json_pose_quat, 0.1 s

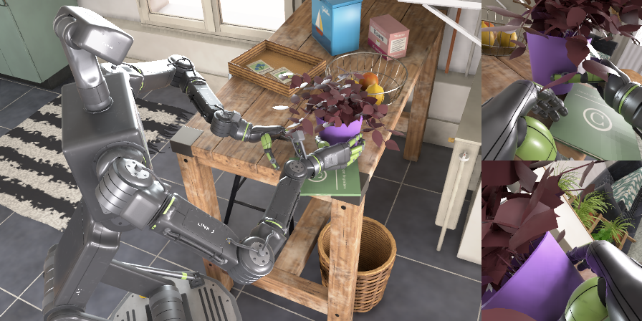R 638 -11 65, 49 84 -23, 87 -48 11, 96, tips 14 -13 122, 20 107 124, 4 109 123, -12 104 121, -28 103 103. L 490 6 29, 31 -77 -56, -95 -25 -17, 58, tips 9 0 124, 21 -73 126, 4 -74 125, -12 -88 122, -34 -117 92. Camera 139 -993 949, 15 74 -66, 95 -28 -10
{"right": {"position": [0.638, -0.011, 0.065], "rotation": [0.278, -0.659, -0.427, -0.553], "gripper": 0.096, "thumb": [0.014, -0.013, 0.122], "index": [0.020, 0.107, 0.124], "middle": [0.004, 0.109, 0.123], "ring": [-0.012, 0.104, 0.121], "little": [-0.028, 0.103, 0.103]}, "left": {"position": [0.490, 0.006, 0.029], "rotation": [0.219, 0.675, -0.571, 0.412], "gripper": 0.058, "thumb": [0.009, 0.000, 0.124], "index": [0.021, -0.073, 0.126], "middle": [0.004, -0.074, 0.125], "ring": [-0.012, -0.088, 0.122], "little": [-0.034, -0.117, 0.092]}}

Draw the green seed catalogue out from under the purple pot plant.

{"right": {"position": [0.639, -0.007, 0.065], "rotation": [0.277, -0.659, -0.428, -0.553], "gripper": 0.091, "thumb": [0.015, -0.009, 0.123], "index": [0.021, 0.106, 0.124], "ring": [-0.012, 0.105, 0.121]}, "left": {"position": [0.464, 0.031, 0.035], "rotation": [0.220, 0.674, -0.572, 0.412], "thumb": [0.010, 0.000, 0.125], "index": [0.021, -0.074, 0.126], "ring": [-0.013, -0.088, 0.122], "little": [-0.034, -0.118, 0.092]}}
